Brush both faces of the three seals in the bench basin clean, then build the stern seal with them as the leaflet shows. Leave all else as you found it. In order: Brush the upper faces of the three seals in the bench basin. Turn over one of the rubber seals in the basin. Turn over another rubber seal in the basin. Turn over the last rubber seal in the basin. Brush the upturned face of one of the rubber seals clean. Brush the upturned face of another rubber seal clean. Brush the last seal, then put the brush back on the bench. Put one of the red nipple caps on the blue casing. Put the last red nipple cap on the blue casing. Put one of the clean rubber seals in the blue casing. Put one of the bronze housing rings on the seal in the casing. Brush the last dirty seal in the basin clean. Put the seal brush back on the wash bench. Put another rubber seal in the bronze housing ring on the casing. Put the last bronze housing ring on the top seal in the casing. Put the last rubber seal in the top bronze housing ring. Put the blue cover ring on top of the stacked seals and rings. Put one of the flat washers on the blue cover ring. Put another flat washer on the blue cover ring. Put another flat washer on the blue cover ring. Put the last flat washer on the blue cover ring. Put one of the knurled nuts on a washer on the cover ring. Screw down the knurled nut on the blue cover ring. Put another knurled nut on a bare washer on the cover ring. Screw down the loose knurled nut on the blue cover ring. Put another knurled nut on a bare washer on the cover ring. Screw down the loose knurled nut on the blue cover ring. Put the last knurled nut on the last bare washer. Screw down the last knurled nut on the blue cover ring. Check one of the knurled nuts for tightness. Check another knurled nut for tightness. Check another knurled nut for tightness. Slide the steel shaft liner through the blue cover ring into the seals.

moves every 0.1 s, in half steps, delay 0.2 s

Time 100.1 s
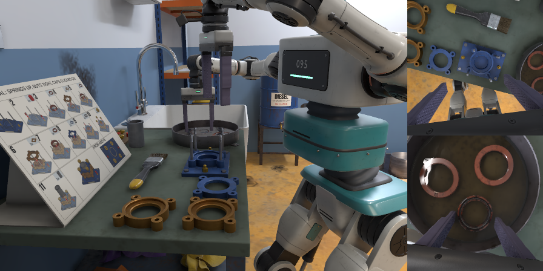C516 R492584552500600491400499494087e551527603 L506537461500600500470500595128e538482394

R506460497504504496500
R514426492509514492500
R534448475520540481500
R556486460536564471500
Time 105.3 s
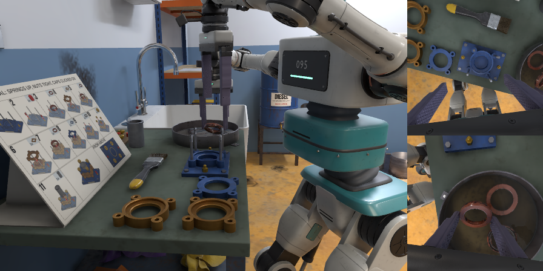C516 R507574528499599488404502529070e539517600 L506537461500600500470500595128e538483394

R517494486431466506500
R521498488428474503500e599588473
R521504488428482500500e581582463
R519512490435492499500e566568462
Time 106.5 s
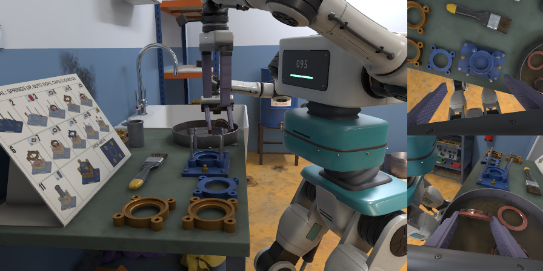C516 R513579533505558419400500494070e583551597 L506537461500600500470500595128e538482394

R498514510579500504500e419434528
R497514508578498506500e391424522
R497512506571500507500
R499508501542500504500
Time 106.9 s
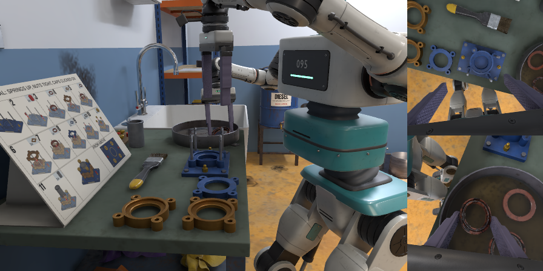C516 R513582536503594465400501493070e572538603 L506537461500600500470500595128e538482394

R500504500514500500500
hold
hold
R500500500499500499517
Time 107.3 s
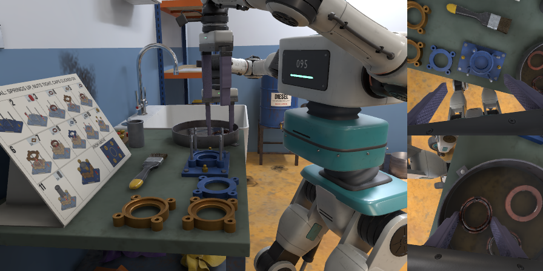C516 R512583536500600492400500493070e553526604 L506538461500600500470500595128e538482394

hold
hold
hold
hold
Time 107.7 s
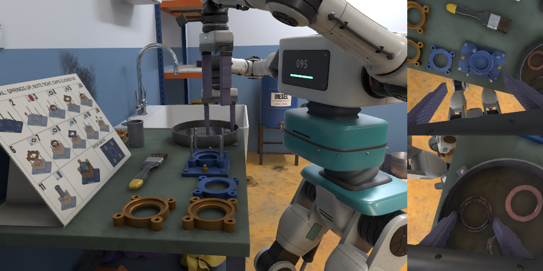C516 R512584537501600492400500493087e553526604 L506537461500600500470500595128e538482394

hold
R500462500
R496430496503504497500
R476448487516520490500
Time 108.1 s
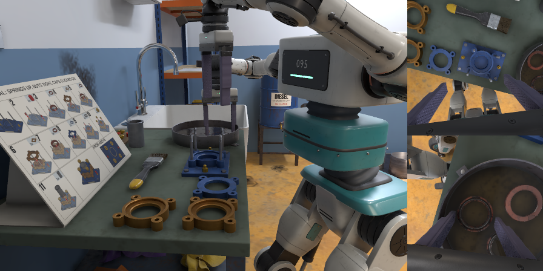C516 R512583537501600492400500493087e553526604 L506537461500600500470500595128e538482394

R454484475530534485500
R441502468540542484500
R437506466544546488500e359414397
R436506465547548491500
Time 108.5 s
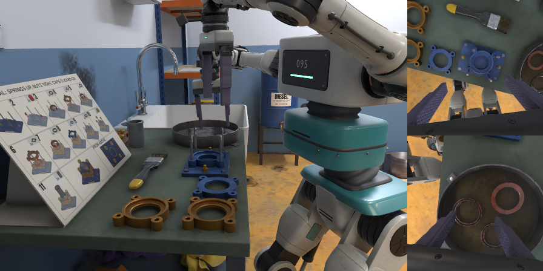C516 R505574533509599507401508512087e536515598 L506537461500600500470500595128e538482394

R434506463550548497500
R448506469538536499500
R475502485518516502500
hold
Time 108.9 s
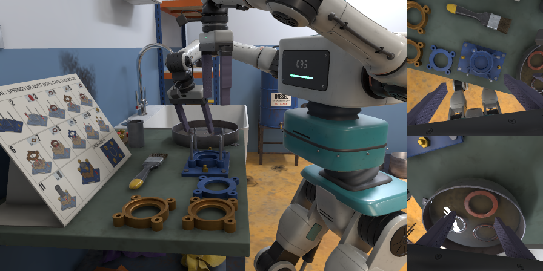C516 R491575525523590536412503548087e507500572 L506537461500600500470500595128e538482394

R501500501499500501500
hold
hold
R500526500
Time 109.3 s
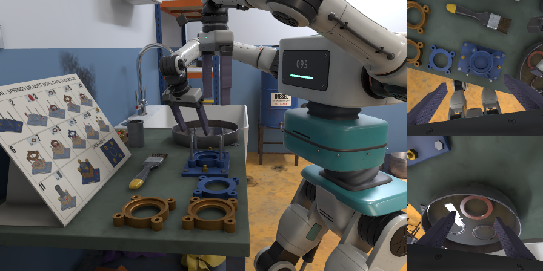C516 R490575524524589539415500552087e503499565 L506537461500600500470500595128e538482394

R501548501
R501538501
R500516500
R500504500
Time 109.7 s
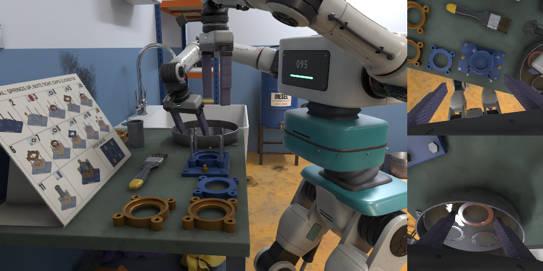C516 R490582524524589539415501552087e502501565 L506538461500600500470500595128e538483394

hold
R500500500500500500482
hold
hold
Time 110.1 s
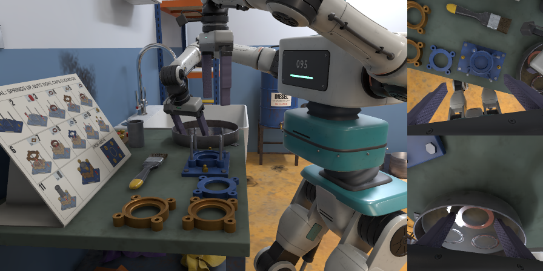C516 R490583524524589539415500552087e502502564 L506537461500600500470500595128e538483394

hold
hold
hold
hold
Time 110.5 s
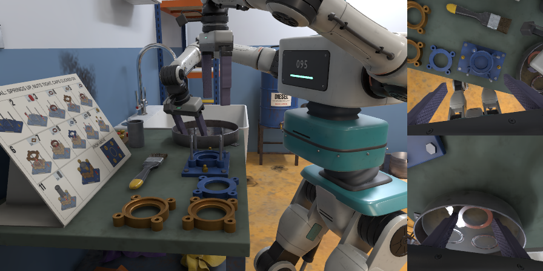C516 R490583524524589539415500552072e502502564 L506537461500600500470500595128e538483394

hold
R499480496476498515500
R499460490450496529500
R502460487440494533500
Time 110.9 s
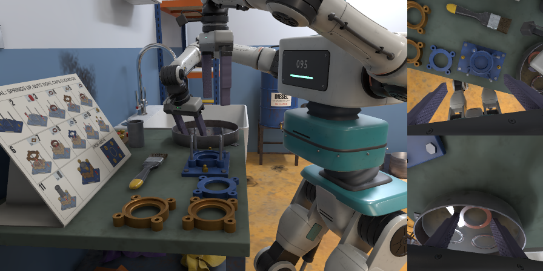C516 R490582524523590537414500552070e502502564 L506538461500600500470500595128e538483394

R499476484440490533500
R496484482439488531500
R498486480437488530500
R499490479436488529500
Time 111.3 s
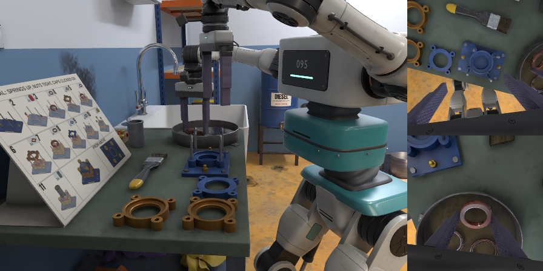C516 R489575521497600493411500546070e522508590 L506538461500600500470500595128e538483394

R499492479434488527500e646586539
R498494480435488524500e634582518
R499498479435486524500e615574501
R497508486436488523500e591572487
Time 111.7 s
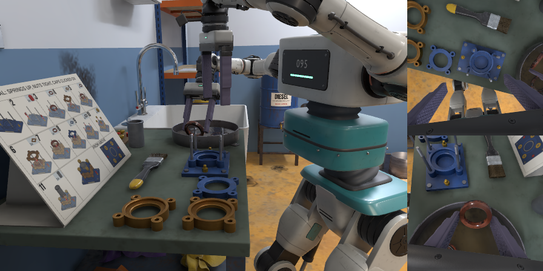C516 R489573516479581445407501537070e553526604 L506537461500600500470500595128e538482394

R496512493440490522500e568574479
R500516503462494515500
R505520514484498507500
R508516526
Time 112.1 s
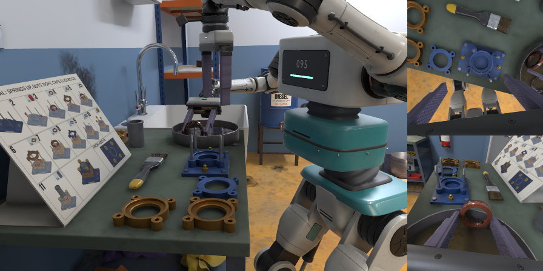C516 R489575514475544414404500529070e574542602 L506537461500600500470500595128e538482394

R509510533504498499500
R511516537527498491500
R509520536550500485500e474440522
R507516524563500481500e443428524
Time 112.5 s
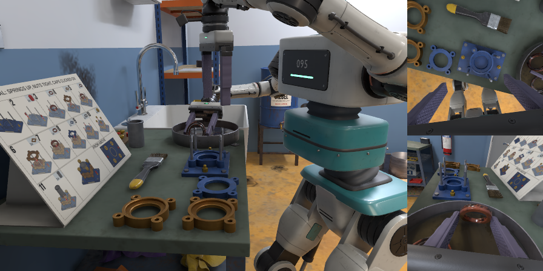C516 R490577520475544414404500528070e579546600 L506537461500600500470500595128e538482394

R501514516568500479500e409428521
R498516510570498480500
R494514508570498480500
R494512506570500480500
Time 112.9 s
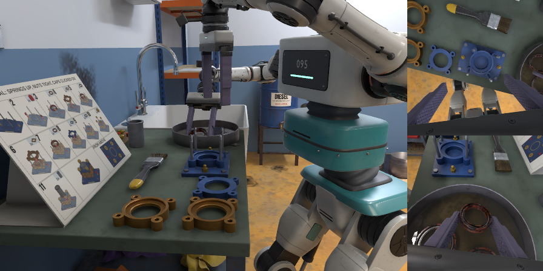C516 R491581525485582444404501528070e567532604 L506537461500600500470500595128e538483394

R493510504564502483500
R496506501538502491500
R499504501514500497500
hold
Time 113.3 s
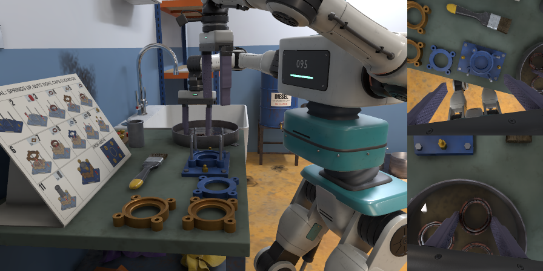C516 R490583526497599489404500528070e534516598 L506537461500600500470500595128e538482394

hold
R501500499499500499517
hold
R500500500
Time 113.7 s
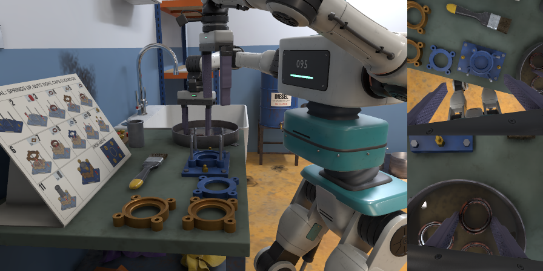C516 R490584526497600492404499528070e530514596 L506537461500600500470500595128e538482394

hold
hold
hold
hold
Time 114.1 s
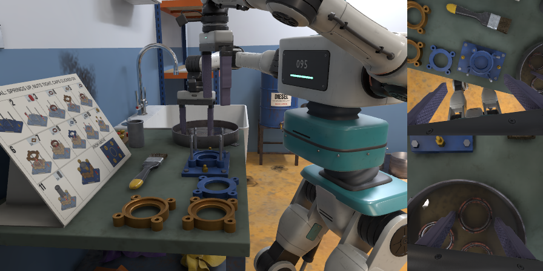C516 R490584526498600492404500528087e530514596 L506537461500600500470500595128e538482394

hold
hold
L504500504501498499500
L508502511507494496500
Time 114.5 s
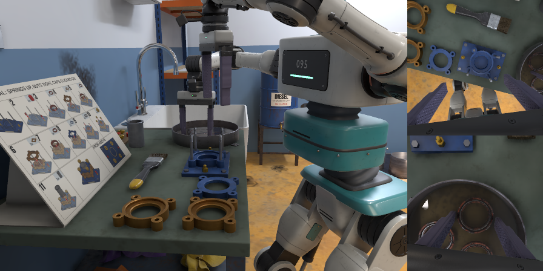C516 R490584526498600492404500528087e530514596 L506537461500600500470500595128e538482394

L514504520510490493500e502500493
L519504526513486490500e503498492
L525502534519480488500e504500487
L530502540523474483500e505502485
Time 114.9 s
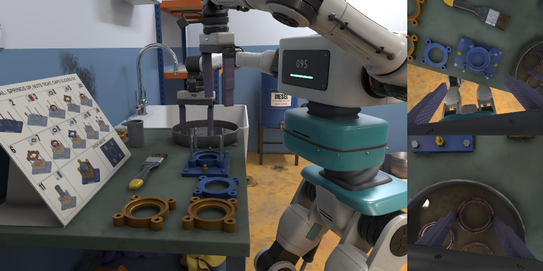C516 R490583526498600492404500528087e530514596 L508538464504600506464496593128e538483394

L535496547526470478500e505502485
L540490556529466472500e503504483
L543482562530460468500e505506479
L543472564530454460500e506506477
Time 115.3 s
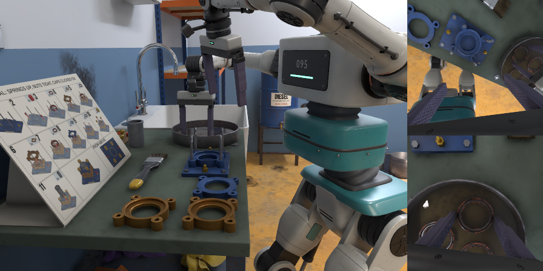C516 R490584526498600492404500528087e530514596 L515538474515596526444487582128e539483391

L541460566532448452500e506506475
L534448567532444447500e508506473
L524438565531440437500e509508472
L510426562531434428500e509508472
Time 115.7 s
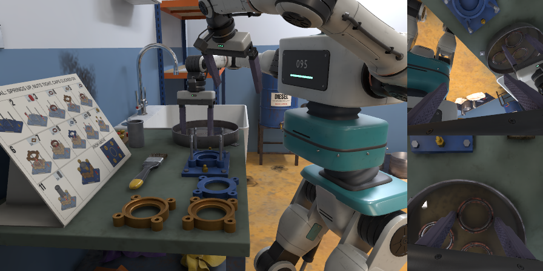C516 R490583526498600492404500528087e530514596 L524530489528579555415494552128e540483386

R500500500 L493416556531432420500e510510468
L472412546530432413500e510512468
L448410533529430406500e512510469
L426412518531430400500e515510466
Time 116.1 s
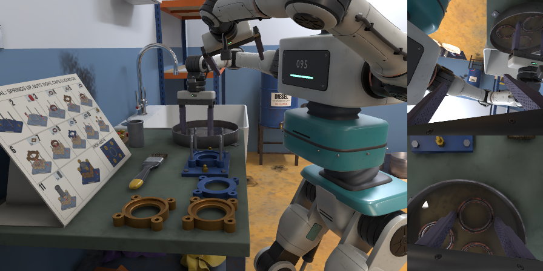C516 R490584526498600492404500528087e530514596 L525513502528546584409540509128e542485380

L405420500534430397500e516512465
L384434478534430397500e518510466
L373450458536430402500e519508468
L371472438534432409500
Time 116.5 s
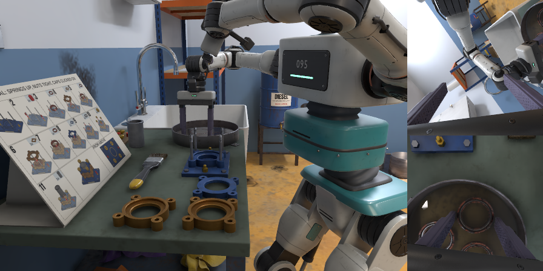C516 R490584526498600492404500528087e530514596 L507495504499511599466593489128e546486374

L378494420531434414500
L391512408528434420500
L411530399524436427500e523502472
L434546394520440431500e523502475
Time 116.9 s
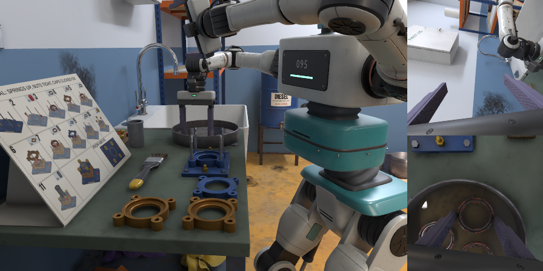C516 R490584526498600492404500528087e530514596 L479491489453504588536592515128e550487367

L457562392515444432500e524500476
L482574392510446435500e524498479
L506582397505450436500e523498481
L530586402503454436500e523498481
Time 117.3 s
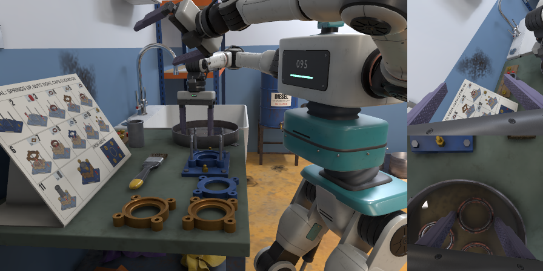C516 R490584526498600492404500528087e530514596 L467503465426527562563559550128e556488361

L553588408500458439500e523498483
L572584416497462439500e521498485
L585578424494466442500e520498486
L595568431491470445500e519498488
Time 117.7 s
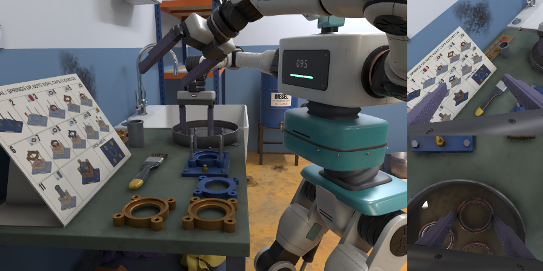C516 R490584526498600492404500528087e530514596 L475522444430561537562527573128e561488356

L600558437491474448500e517500489
L603546442490478452500e517500489
L601536447488482456500e514500492
L598526452488484459500e513500493
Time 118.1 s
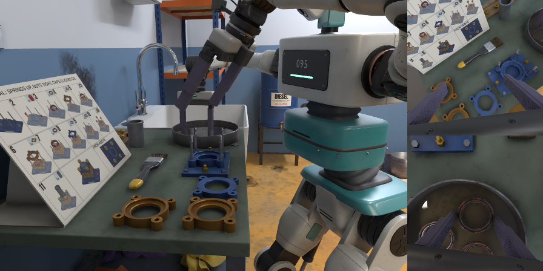C516 R490584526498600492404500528087e530514596 L497536429454587520552507585128e566489352

L591518456488488462500e511498495
L581510460488490467500e510498496
L571506467488492473500e507500496
L561502471489496477500
